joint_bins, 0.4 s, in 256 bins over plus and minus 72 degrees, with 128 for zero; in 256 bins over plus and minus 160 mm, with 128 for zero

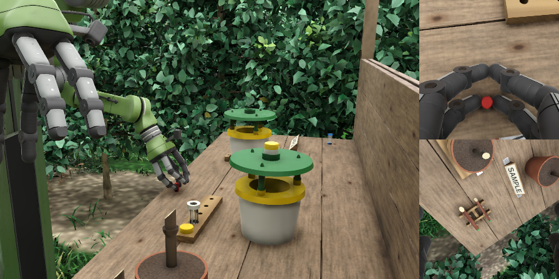R joints 60 -1 82 47 130 134 108, 342 -655 353, 19 -33 -93, 76 -55 35, 126, tips 18 -74 147, 18 74 147, -18 74 147, -18 -74 147. L joints -20 -53 38 97 14 -55 105, 363 96 33, 54 -19 -82, -33 -94 0, 0, tips 19 6 147, 18 -7 147, -18 -15 147, -18 11 147. Torso joints 802. Base. Camera 540 -1032 453, -8 97 -25, 100 8 0

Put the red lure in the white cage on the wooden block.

128 128 128 128 128 128 128 255 128 128 128 128 128 128 128 128 128 128 128 128 128 127 129 130 129 126 129 1 128 129 128 128 126 129 128 127 129 128 130 129 128 128 128 128
